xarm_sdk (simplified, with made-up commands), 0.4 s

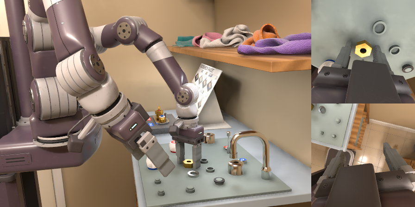R 276 -394 186, 50 23 -83, 43 -90 1, 94. L 423 -47 22, -1 0 -100, 64 -77 0, 54. Base. Camera 230 -970 423, 10 97 -21, 99 -12 -6
right.set_servo_cartesian([276.1, -393.6, 186.4, 179.5, -33.6, 25.6])
right.set_gripper_position(850)
left.set_servo_cartesian([423.4, -47.4, 21.7, -179.8, 0.3, 39.5])
left.set_gripper_position(487)
base.move(0.0, 0.0, 0.0)

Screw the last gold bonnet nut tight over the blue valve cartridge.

right.set_servo_cartesian([276.2, -393.7, 186.3, 179.4, -33.6, 25.6])
left.set_servo_cartesian([423.8, -47.5, 21.8, -179.8, 0.3, 39.5])
left.set_gripper_position(207)
base.move(0.1, 0.0, 0.0)
